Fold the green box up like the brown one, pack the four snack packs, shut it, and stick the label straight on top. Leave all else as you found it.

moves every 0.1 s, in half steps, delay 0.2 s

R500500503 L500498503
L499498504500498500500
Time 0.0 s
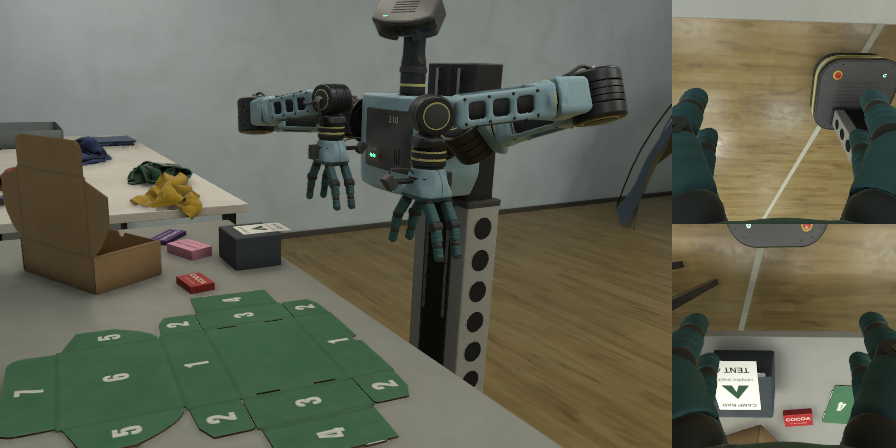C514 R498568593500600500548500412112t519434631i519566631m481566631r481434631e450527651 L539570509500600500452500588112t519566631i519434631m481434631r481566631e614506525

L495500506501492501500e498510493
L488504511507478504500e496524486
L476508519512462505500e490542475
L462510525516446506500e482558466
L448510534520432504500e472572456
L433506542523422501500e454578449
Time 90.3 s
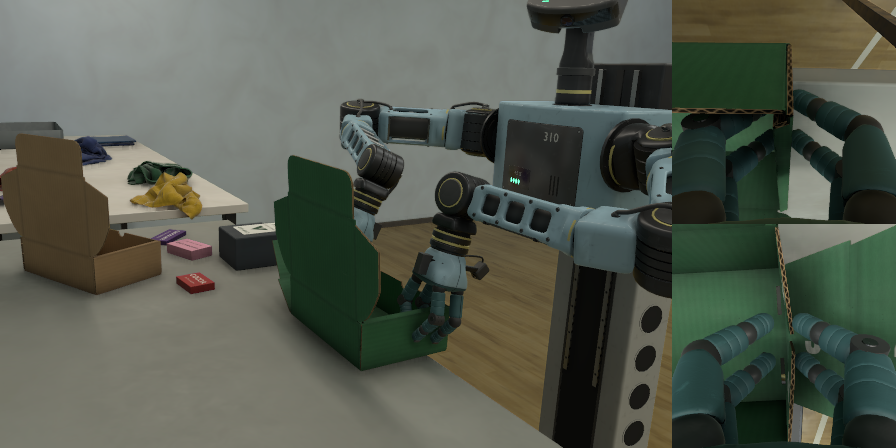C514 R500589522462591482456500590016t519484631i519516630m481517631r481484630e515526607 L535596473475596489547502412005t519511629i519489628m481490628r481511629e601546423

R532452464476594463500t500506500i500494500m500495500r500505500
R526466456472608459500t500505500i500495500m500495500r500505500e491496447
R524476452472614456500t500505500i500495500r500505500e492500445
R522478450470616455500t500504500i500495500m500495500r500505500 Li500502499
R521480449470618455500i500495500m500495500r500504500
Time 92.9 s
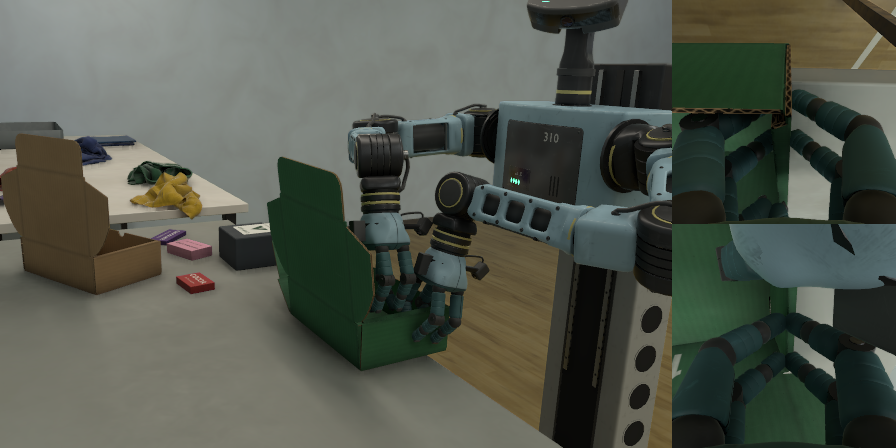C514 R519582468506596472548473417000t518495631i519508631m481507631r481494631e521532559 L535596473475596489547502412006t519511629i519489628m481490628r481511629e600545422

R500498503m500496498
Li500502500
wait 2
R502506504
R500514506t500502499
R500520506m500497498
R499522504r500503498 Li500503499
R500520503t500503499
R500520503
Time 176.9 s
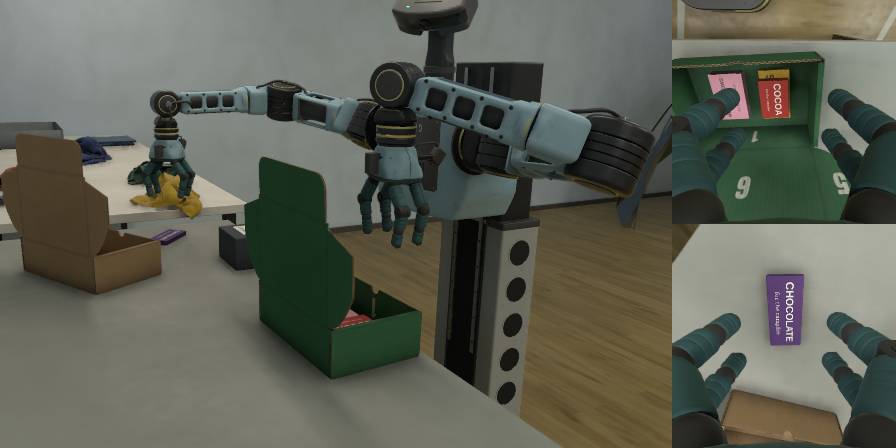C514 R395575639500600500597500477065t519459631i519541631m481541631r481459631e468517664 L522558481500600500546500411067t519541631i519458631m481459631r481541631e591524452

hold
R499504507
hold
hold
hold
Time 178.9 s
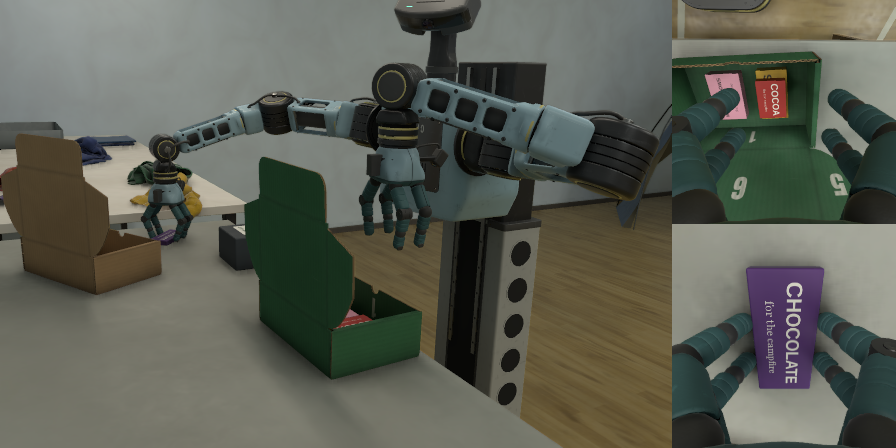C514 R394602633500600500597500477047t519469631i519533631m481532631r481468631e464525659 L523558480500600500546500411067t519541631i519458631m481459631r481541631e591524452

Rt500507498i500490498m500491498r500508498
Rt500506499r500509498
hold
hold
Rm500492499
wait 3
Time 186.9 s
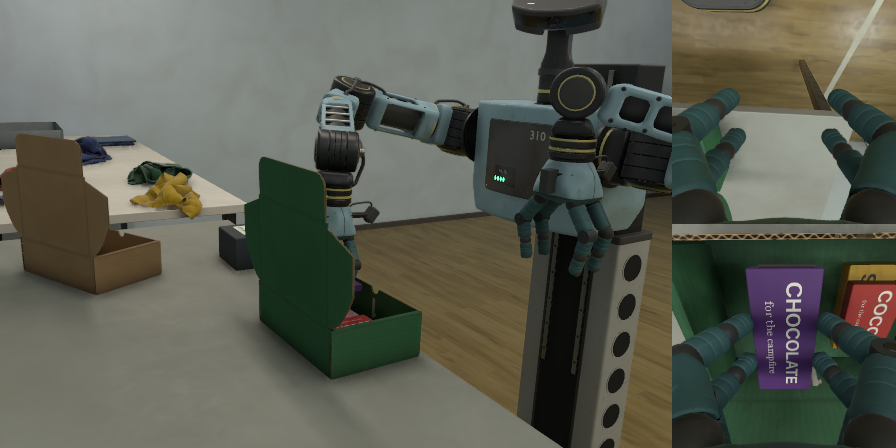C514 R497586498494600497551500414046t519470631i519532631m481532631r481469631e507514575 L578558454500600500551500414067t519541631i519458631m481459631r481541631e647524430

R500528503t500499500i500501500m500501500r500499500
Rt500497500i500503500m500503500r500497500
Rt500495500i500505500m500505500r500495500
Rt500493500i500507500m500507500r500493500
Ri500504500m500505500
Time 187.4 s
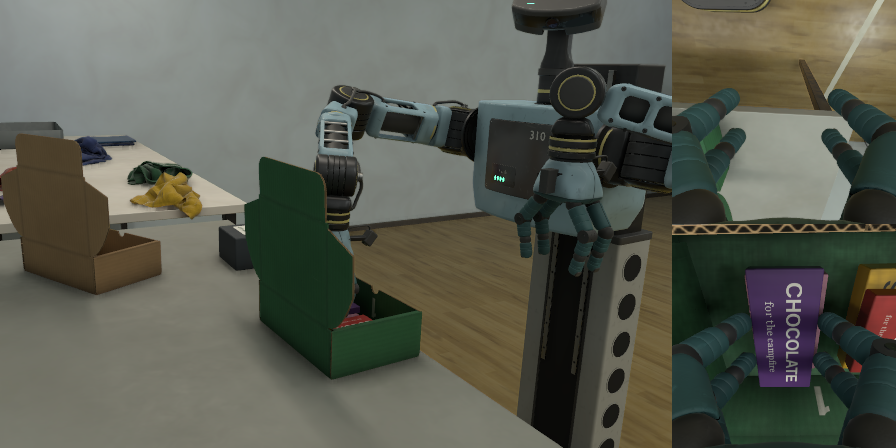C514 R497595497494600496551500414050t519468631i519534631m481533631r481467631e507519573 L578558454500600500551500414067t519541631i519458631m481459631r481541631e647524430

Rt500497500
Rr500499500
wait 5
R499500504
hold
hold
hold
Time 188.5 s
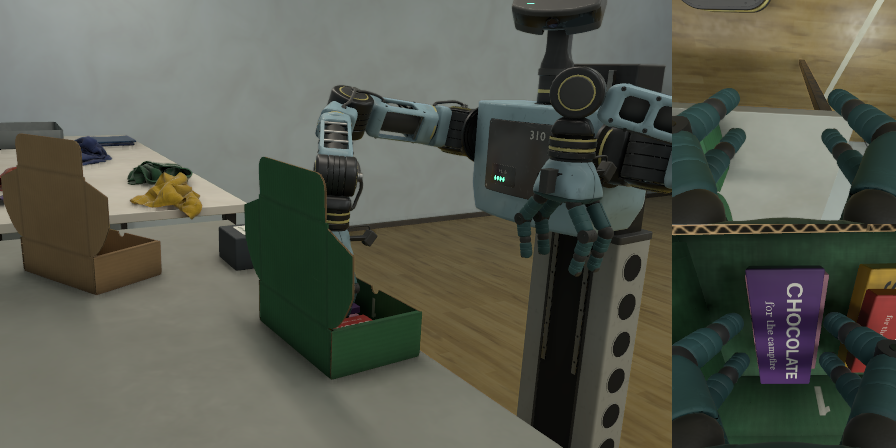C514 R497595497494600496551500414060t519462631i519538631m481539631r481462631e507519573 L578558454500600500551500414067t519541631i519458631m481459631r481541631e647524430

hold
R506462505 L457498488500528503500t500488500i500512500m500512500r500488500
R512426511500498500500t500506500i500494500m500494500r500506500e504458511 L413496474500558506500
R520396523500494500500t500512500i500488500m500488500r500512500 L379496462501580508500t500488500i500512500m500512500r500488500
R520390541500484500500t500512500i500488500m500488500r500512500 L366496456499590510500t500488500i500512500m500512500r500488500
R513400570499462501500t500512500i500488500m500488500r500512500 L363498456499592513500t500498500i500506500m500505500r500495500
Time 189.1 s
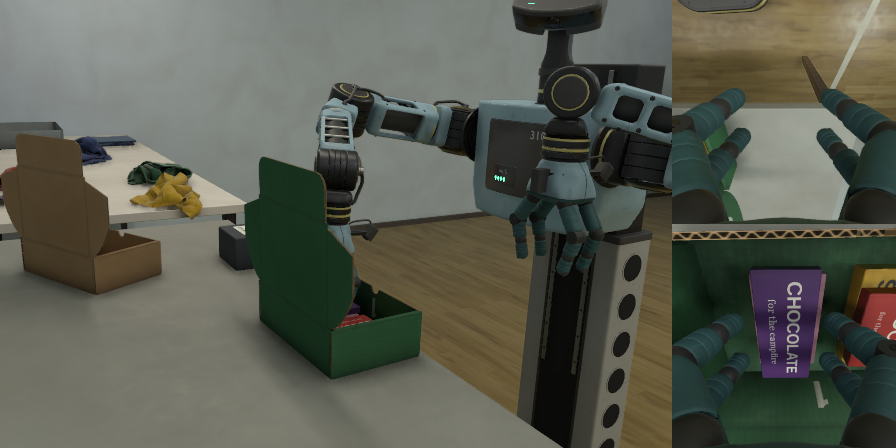C514 R497590498494600496551500414059t519463631i519538631m481538631r481462631e507516574 L573558453499600501541501409052t519533631i519465631m481466631r481534631e643524429

R499414595499440501500t500501500i500498500m500498500r500502500 L363496456499594513500t500495499i500508499m500507499r500492499
R487428614499424501500t500505499i500492498m500492498r500508498 L363496456499594513500t500496500i500505500m500504500r500495500
R479436623499416501500t500504500i500495500m500495500r500505500 L361496455497592513500i500505500m500505500r500495500e388494518
R477440626499414501500 L361498455497592513500t500498500i500503500m500503500r500497500e384490528
R472442622497412503500t500499500i500500501m500500501r500500501 L361498452498592514500t500493498i500512497m500511497r500488497
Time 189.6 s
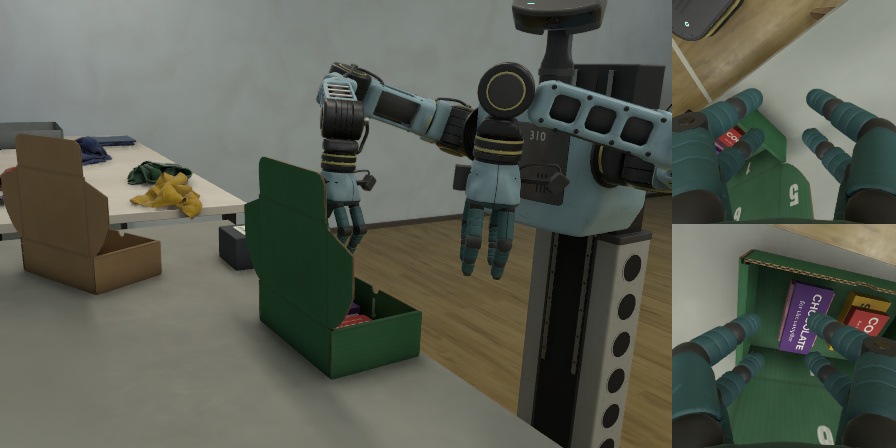C514 R499571511494600493572500431034t519475631i519525631m481526631r481475631e505507591 L546557443494600505479503402030t519523631i519477631m481476631r481523631e621523428

R455446602497410503500t500504499i500494499m500494499r500506499 L361496452499594513500t500499500i500501500m500501500r500499500
R431454575499408501500t500499500i500499500m500499500r500501500 L368494456498588514500
R404468530499414501500t500504500i500495499m500495499r500505499 L405498469496564510500
R388482491499424501500t500500501i500502501m500501501r500499501e487508457 L448500483496536507500
R380490463497432503500r500498500e482508420
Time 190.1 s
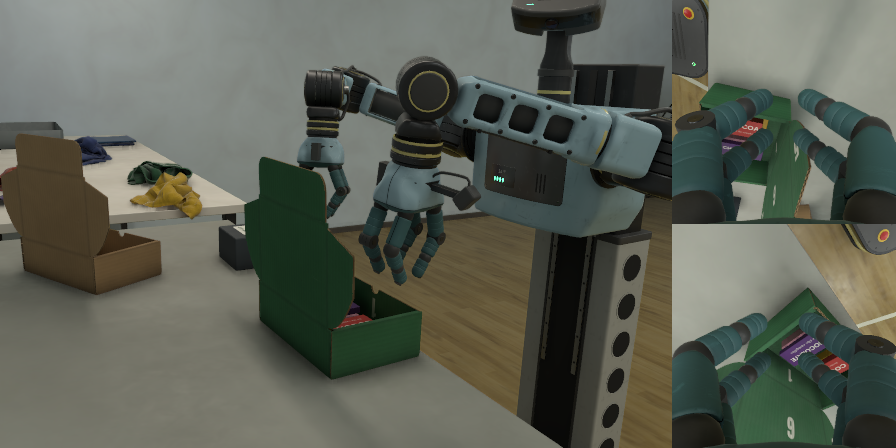C514 R491560533498599488599500485022t519480630i519519631m481519631r481481631e507509614 L518557434492599511425501434020t519519631i519483630m481482630r481517630e596521437

R378492451497436503500e485508396 Lr500501500
R376494447496438504500i500501500m500501500
R382496449496442504500
R416498463496458504500
R455500482499476504500
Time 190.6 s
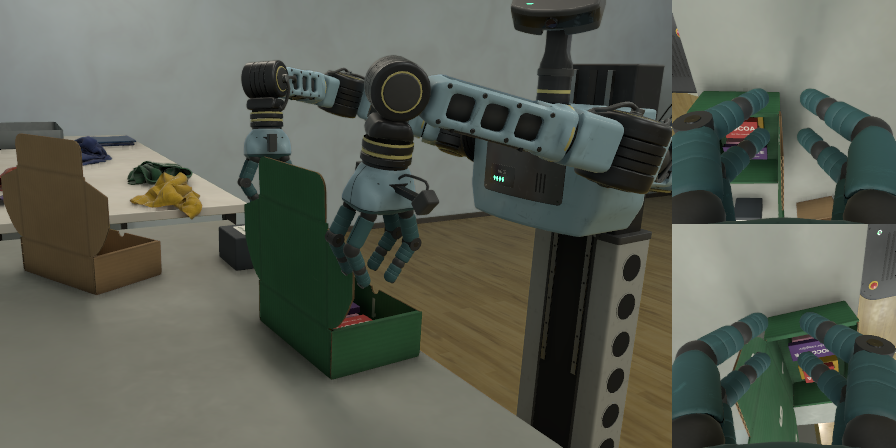C514 R468557527504599487594500534023t519480631i519520631m481520631r481480631e504511601 L511557432491599511415498447023t519520631i519481631m481480631r481520631e589520441

hold
hold
hold
hold
hold
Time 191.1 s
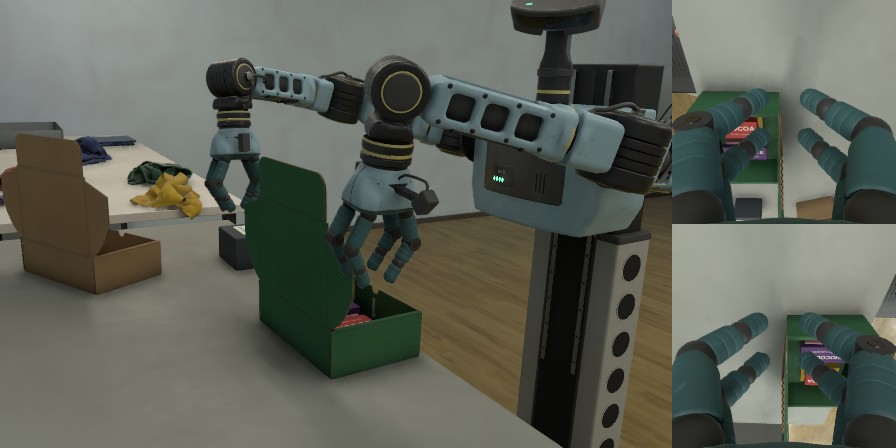C514 R457557523506599487586502551023t519480631i519520631m481520631r481480631e504512588 L511557432491599511415498447023t519520631i519481631m481480631r481520631e589520441

R503500500
hold
R504500498 L504500501
hold
L503500500
R503498503
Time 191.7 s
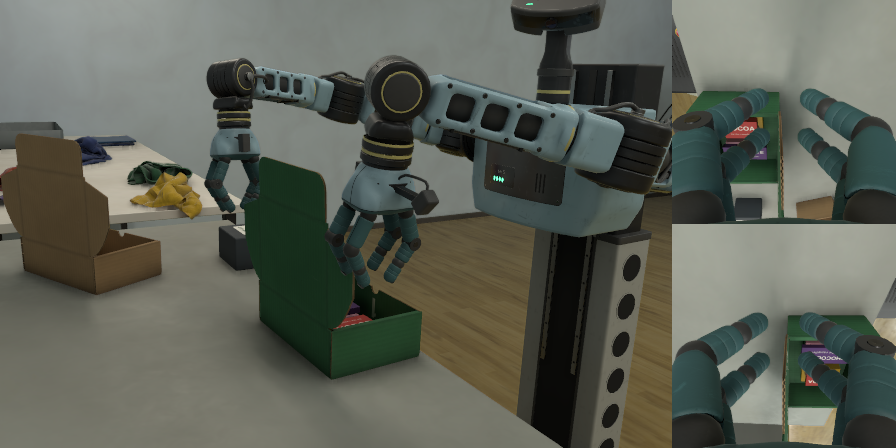C514 R457557523505599487586502551023t519480631i519520631m481520631r481480631e504512587 L511557432491599511415498447023t519520631i519481631m481480631r481520631e589520441

hold
hold
R513498485 L490498520
R523498465 L480498538
R532498448 L469498553
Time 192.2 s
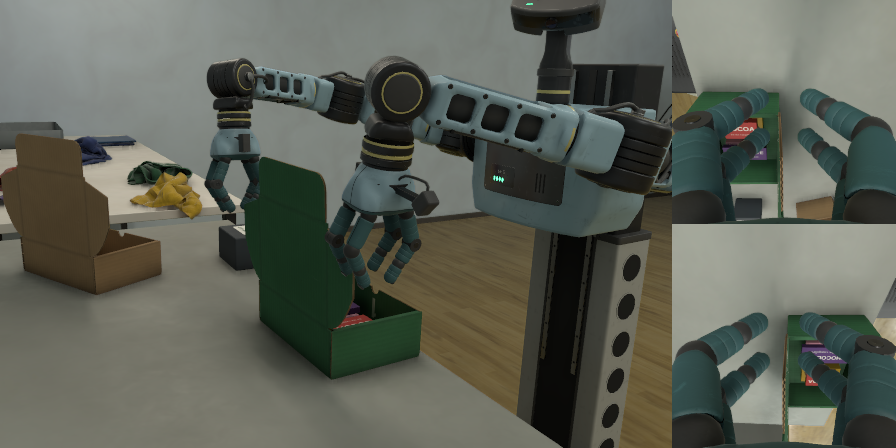C514 R457557522505599487586502551023t519480631i519520631m481520631r481480631e504512587 L511557431491599511415498447023t519520631i519481631m481480631r481520631e589520441

R535498443 L465498557
R536498444 L465498560
R534498447 L468498557
R526498462 L477498541
hold
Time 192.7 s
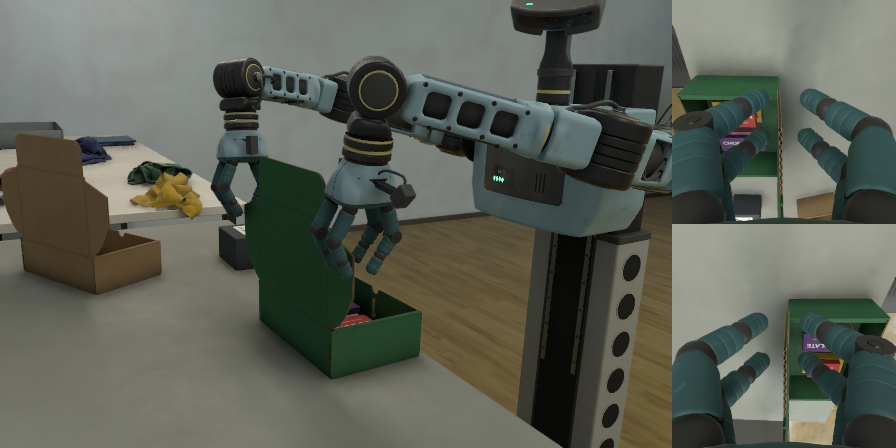C514 R462557513505599487586502551023t519480631i519520631m481520631r481480631e506512581 L505557440491599510415498447023t519520631i519481631m481480631r481520631e584520446

L496498510
Rt500505500i500495500m500495500r500504500 Lt500494500i500505500m500504500r500495500
hold
Rt500506500i500495500m500495500r500504500 Lt500494500i500505500m500504500r500495500
Rt500506500i500495500m500495500r500504500 Lt500494500i500505500m500504500r500495500
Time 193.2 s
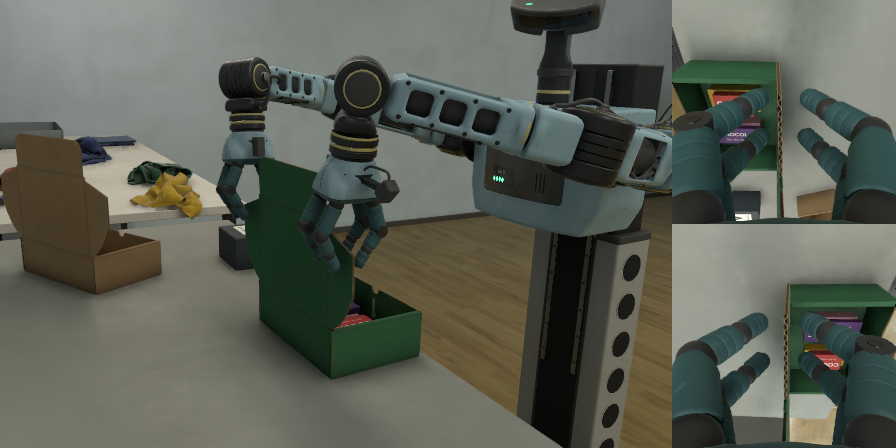C514 R464557508505599487586502551022t519481631i519519631m481519631r481480631e507512577 L502557445491599511415498447022t519519631i519481631m481480631r481519631e582519448

Rt500505500i500495500m500495500r500504500 Lt500494500i500505500m500504500r500495500
Rt500506500i500495500m500495500r500504500 Lt500494500i500505500m500504500r500495500
Rt500506500i500495500m500495500r500504500 Lt500494500i500505500m500504500r500495500
Rt500506500i500495500m500495500r500504500 Lt500495500i500505500m500504500r500495500
Ri500495500m500495500r500504501 Li500503500m500504501r500495500
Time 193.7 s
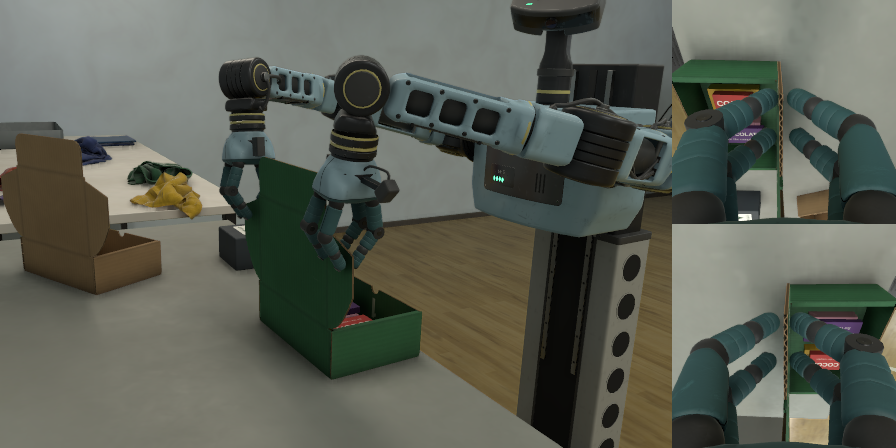C514 R464557508505599487586502551006t519490631i519512631m481512631r481486631e507512577 L502557446491599511415498447005t519509631i519488631m481487631r481512631e582519448

Rt500500499i500500499m500499500r500504501 Lt500500499i500500499m500504500r500495500
Rt500500499i500500499m500500499r500505500 Lt500497499i500503499m500501500r500499500
Rr500506500 Lt500489495i500516493m500512494r500488494
Rt500511496i500485494m500485494r500512494 Lt500481490i500528485m500524486r500476485
Rt500519491i500473486m500473485r500522486 Lt500476485i500534477m500532478r500469478
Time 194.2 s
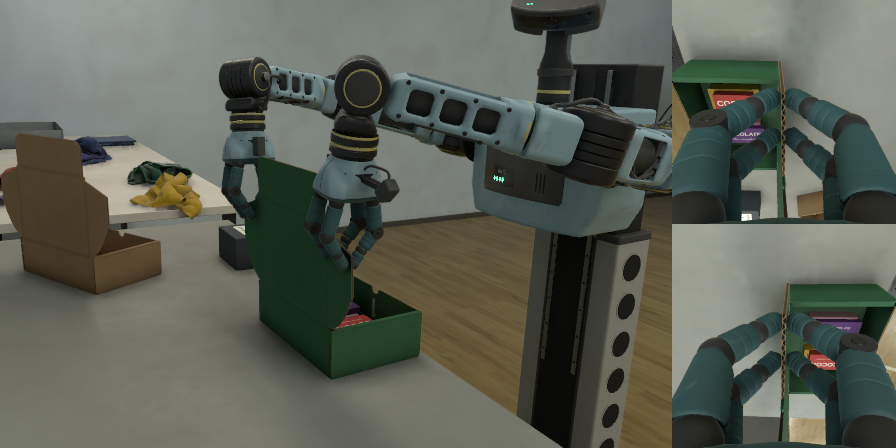C514 R465557508505599487586502551001t519493631i519510631m481509632r481491632e507512577 L502557446491599511415498447001t519507632i519490631m481490632r481507632e582519448

Rt500524486i500465477m500465477r500530477 Lm500531479r500471479
Rr500530478 Lt500478486m500530480
Rt500522486i500467478m500468478
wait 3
R504498504500502500500 L504498501500498500500
R510498506499516501500 L510498506501486501500
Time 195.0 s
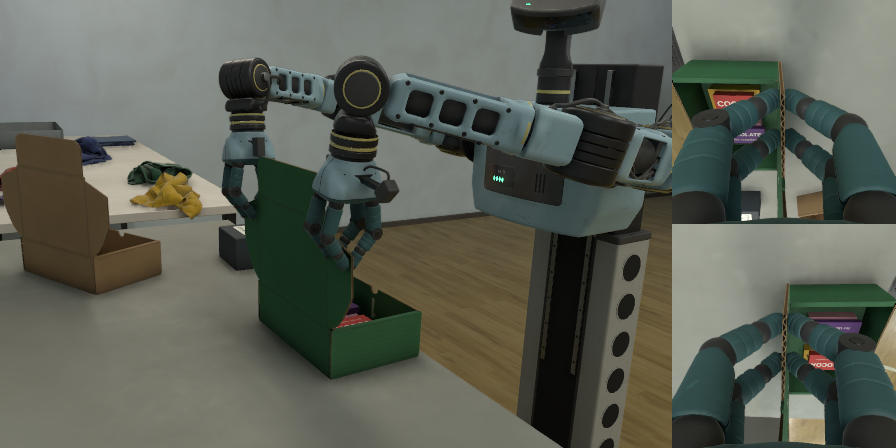C514 R464557508505599487586502551000t519495631i519508631m481507631r481494630e507512577 L502557446491599511415498447000t519504631i519492631m481492630r481505630e582519448

R518498510497530500500 L516498512500470503500
R523498513497542500500 L522498514500458503500
R526498513497548500500 L522498517500454503500
R526500510497550500500 L522500517500452503500
R523500507497550500500 L518500516502452504500
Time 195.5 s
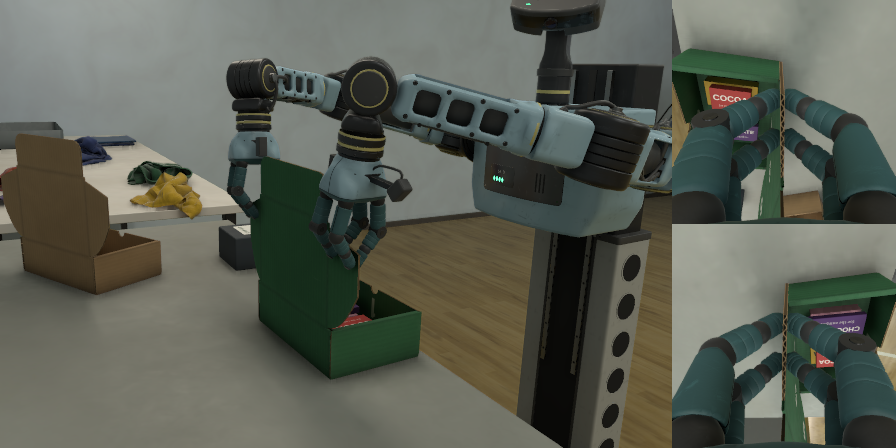C514 R467557509502599486593503537000t519495631i519507631m481507631r481494630e506511582 L504557447488599509425497434000t519504631i519492631m481492630r481504630e585520445

R522500506497550500500 L515500516503450503500
R520500504497550500500 L512500516503450503500
R521498503496550499500 L511500518503450503500
R520498502496548499500e502486513 L511500518502452504500
R521500500494548500500 L510500516502452504500
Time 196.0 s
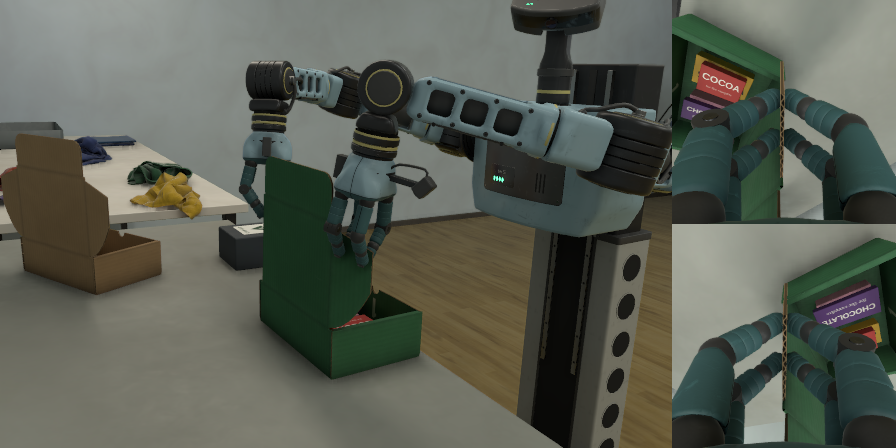C514 R470557511496599484600504502000t519495631i519507631m481507631r481494630e505509589 L507557450484599504451496413000t519505631i519492631m481492630r481504630e590520441

R520500499494550500500 L508500518502452504500
R521500497494550500500 L505500518503452503500
R520500496496550499500 L505500518503452503500
R518500495496548499500 L503500518503452503500
R517500493496548499500 L503500518502452504500
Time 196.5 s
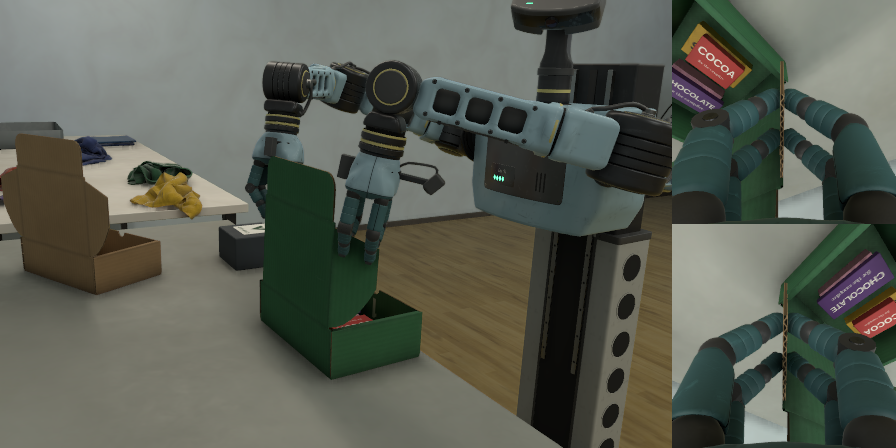C514 R474557511490598484595504469000t519495631i519507631m481507631r481494630e505507592 L508557453481598499483496402000t519504631i519492631m481492630r481504630e592520439

R517500493494548500500 L503500518503450505500
R518500492494550500500 L501500517503450505500
R516500490494550500500 L500500518503452505500
R516500490494550500500 L498500517502452504500
R515500489494548500500 L498500517502452504500
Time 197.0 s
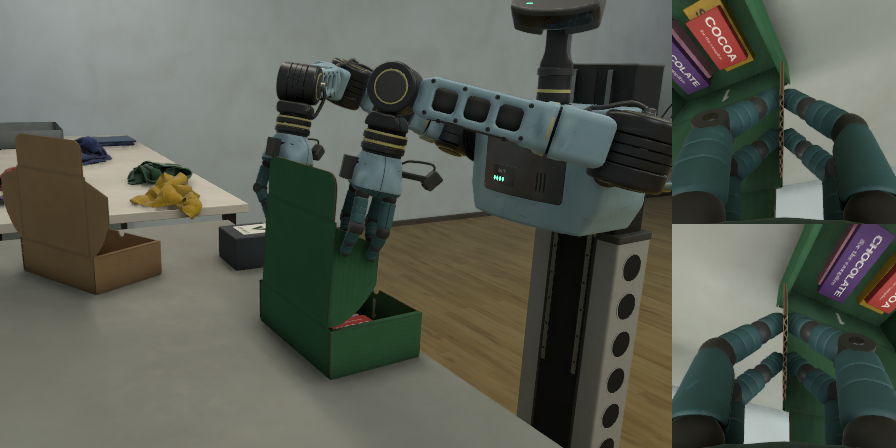C514 R477558509485598485579503438000t519495631i519507631m481507631r481494631e506505592 L509558456480598494517497401000t519504631i519492631m481492630r481504630e592520440

R515498489494548500500 L498500517503452505500
R513498488494548500500 L495498517503452505500
R514500491493546502500 L498500517502454507500
R521506500488534511500e508482509 L510506519494466516500
R532512512482518524500 L525514523487482526500
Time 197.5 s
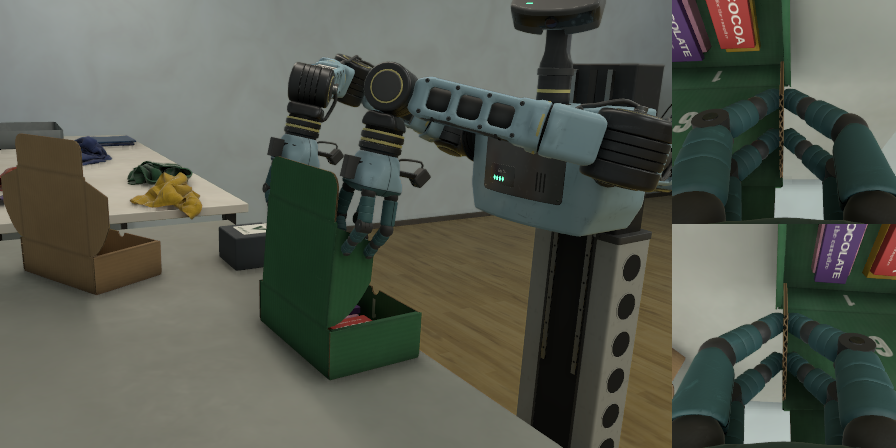C514 R479558507481597488553501415000t519495631i519507631m481506631r481494631e507503589 L508558458480597489548500413000t519504631i519492631m481492630r481505630e590519441

R540520522478506534500 L537520525480496535500
R543524524477498538500 L541524526478502537500e557510465
R537526522481496534500e497504546 L535524520479504532500t500479487m500531479r500472480e549508471
R535526512485492526500e482536535 L528522517483506528500
R538526502489488522500e458616524 L522520514486506522500
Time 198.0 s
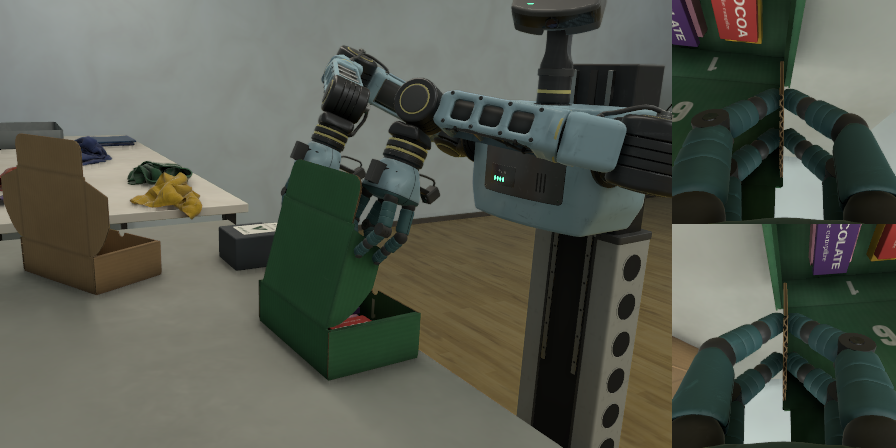C514 R485561510462590479544498410000t519495631i519507631m481506631r481494630e509498596 L513561462464590476557502418000t519504631i519492631m481492630r481504630e597521437

R526522510489492522500e451678529 L521518513486506522500
R518526519486496528500t500521488m500471480e464682529 L525524517482506524500m500529480r500470479e526526486
R513532528482498535500t500522487m500471479 L527530521476508530500
R517538526481496539500 L530536521474510533500
R520538523481496539500e509628529 L529536518474508533500e528614495
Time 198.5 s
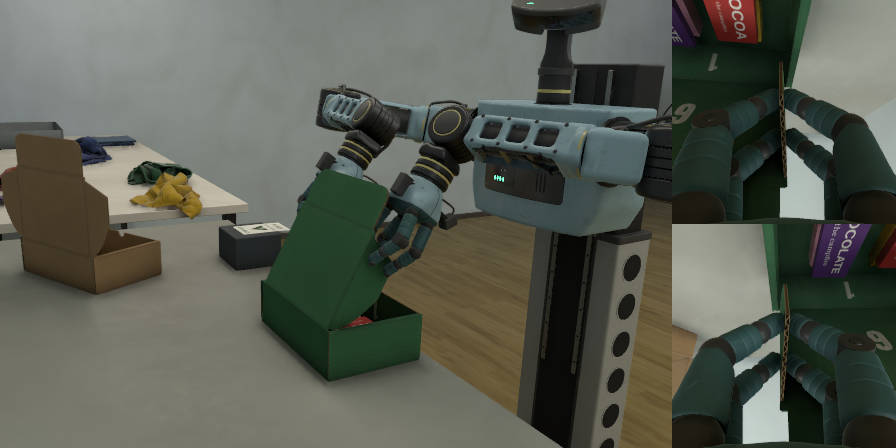C514 R490565512448579469549498413000t519495631i519508631m481505630r481492630e502519603 L517565464448579468554502416000t519504631i519492631m481494630r481506630e604523433

R515528516486496528500m500469478r500530480e511600521 L522526511482506524500e524596500
hold
hold
R502502504500502503500
hold
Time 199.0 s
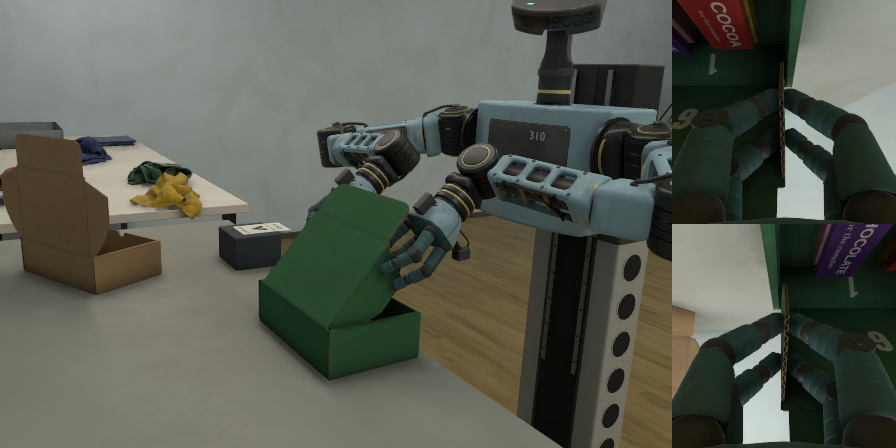C514 R493570515434564460552500415000t519495631i519508631m481505631r481493630e503540608 L521570467434564461550499413000t519504631i519492631m481493630r481506630e609539432

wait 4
L501496501
hold
hold
hold
Rt500521487i500469479m500470478r500528482
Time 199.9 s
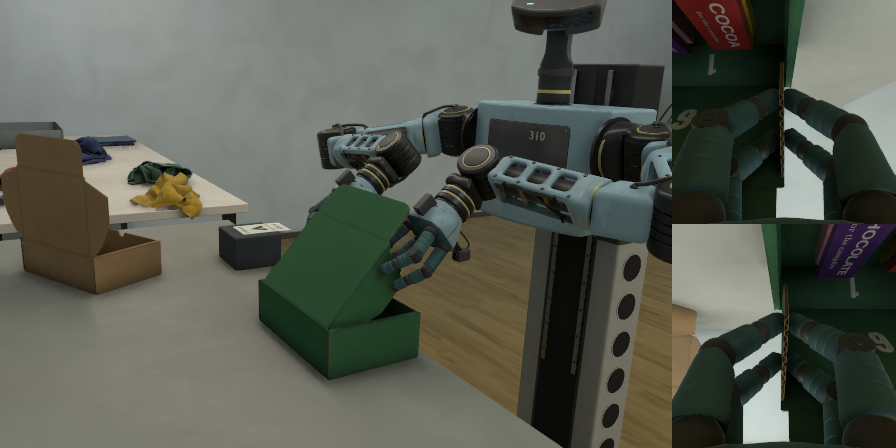C514 R493570515434564461551501414000t519495631i519508631m481505631r481493630e503541608 L521570467434564461550499413000t519504631i519492631m481493630r481505630e609540432

Rt500511495i500484492m500484492r500515493
Rt500499500i500501500m500501500r500499500
Rt500498500i500502500m500502500r500498500
Rt500496500i500504500m500504500r500496500
Rt500491500i500508500m500508500r500491500
Rt500490499m500509499
Rt500491499i500505500m500506500r500496500
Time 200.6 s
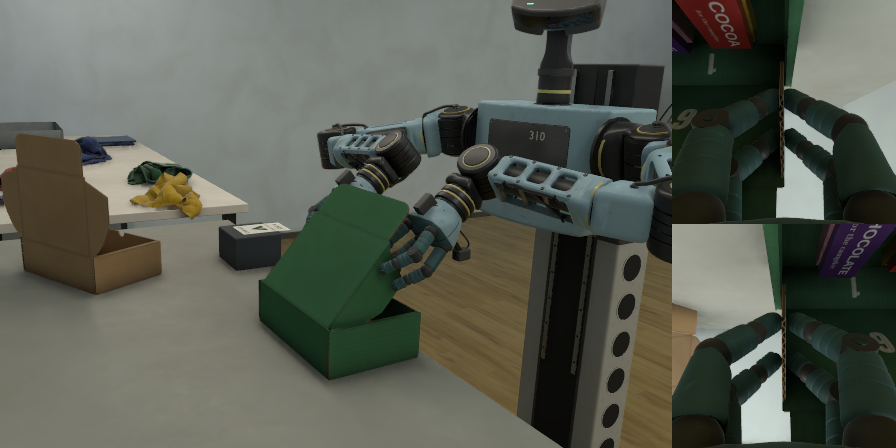C514 R493570515434564461551501414004t519491631i519511631m481509631r481490631e503541608 L521570467434564461550499413000t519504631i519492631m481493630r481505630e609540432

Rt500497500r500499500
Rt500501501
hold
R510492506
R524480516
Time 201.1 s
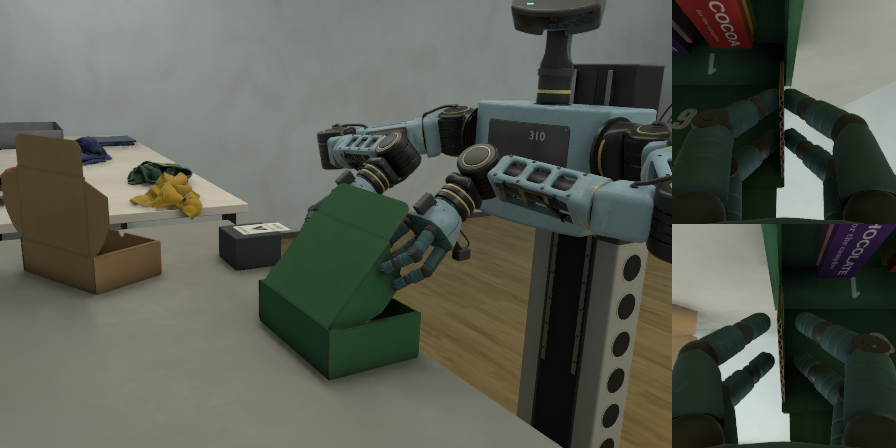C514 R493570515434564461551501414018t519483631i519517631m481516631r481484631e503541608 L521570467434564461550499413000t519504631i519492631m481493630r481505630e609540432

R537470522e500506506
R543464527e503510500
R525470541501500499500
R491478564504500496500t500499500m500501500r500499500
R461474578512500481500t500487500i500512500m500513500r500487500
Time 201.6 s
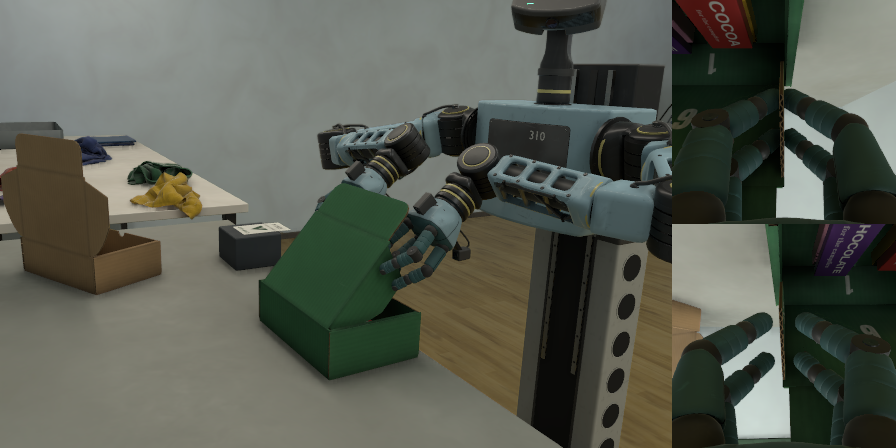C514 R498566518434564461551500414017t519484631i519517631m481516631r481484631e503542609 L521570467434564461550499413000t519504631i519492631m481493630r481505630e609540432

R444458579523502462500t500478500i500521500m500522500r500478500
R448424556531502447500i500520500
R463390526535502440500
R483368495536500435500e475412414 Le500502500
R500360473537498437500e480388389 Lt500479488i500533477m500530479
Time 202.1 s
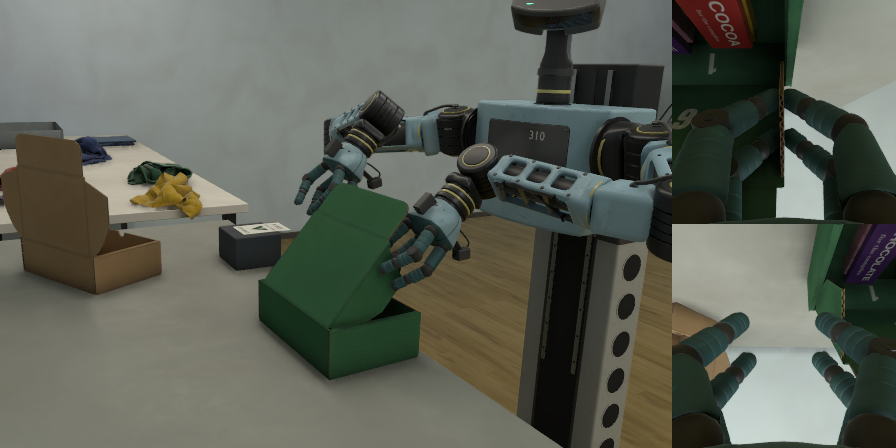C514 R490558532448580471550501414054t519464632i519534631m481534631r481466631e505537620 L521570467434564461550499413000t519504631i519492631m481493630r481505630e609540432

R524382449533498444500e494376383
R552420423524498457500e508386385
R573460405518500471500e520400390
R586486394514502478500e530414393
R590498390510502482500e540420394
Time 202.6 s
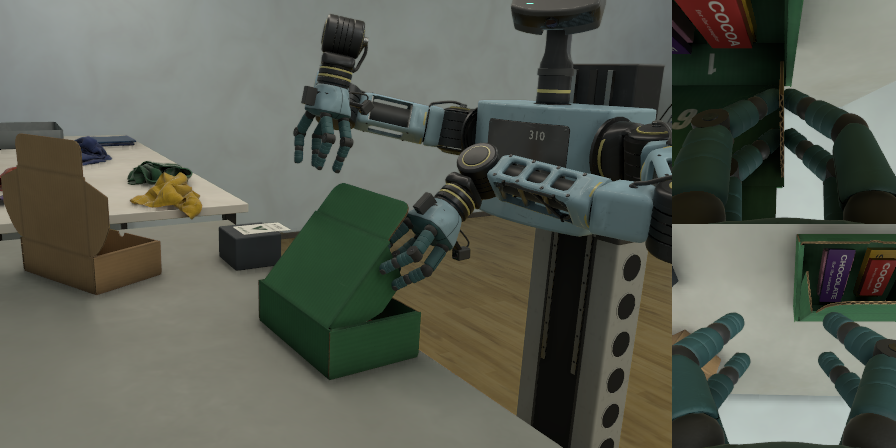C514 R494536524484598490551500414060t519462631i519538631m481538631r481462631e502517601 L521570467434564461550499413000t519504631i519492631m481493630r481505630e609540432

R591504388509502484500e552428393 Lt500480489i500532478m500528480r500472481
R581514396508500485500e551450401 Lt500490495i500517491m500515492r500485492
R571526411506500487500e543478410 Lt500501500i500499500m500499500r500501500
R551542436 L500500500t500502500i500498500m500498500r500503500
R532558464500500494500 Lt500504500i500496500m500497500r500505500
